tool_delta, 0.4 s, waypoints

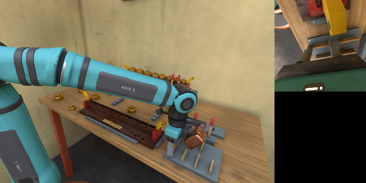R 151 444 442, 0 100 0, 56 0 83, 55. Base. Camera 479, 1 41 91, 100 -1 0

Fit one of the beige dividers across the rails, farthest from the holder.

R510498429500500500490
